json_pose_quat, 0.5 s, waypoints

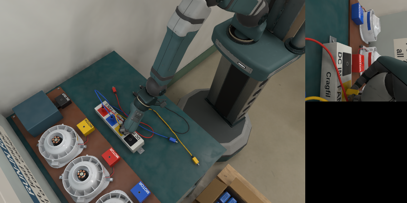R 670 13 53, 39 -45 -80, 75 66 0, 0, tips 13 38 123, 15 60 126, 7 45 62. Camera 793 426 914, -29 -44 -85, -83 56 -1
{"arm": {"position": [0.670, 0.013, 0.053], "rotation": [0.286, 0.394, 0.864, -0.130], "gripper": 0.000, "thumb": [0.013, 0.038, 0.123], "index": [0.015, 0.060, 0.126], "middle": [0.007, 0.045, 0.062]}}

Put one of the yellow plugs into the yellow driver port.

{"arm": {"position": [0.669, 0.011, 0.050], "rotation": [0.279, 0.399, 0.864, -0.129], "thumb": [0.019, 0.068, 0.108], "index": [0.023, 0.026, 0.107], "middle": [0.007, 0.045, 0.063]}}
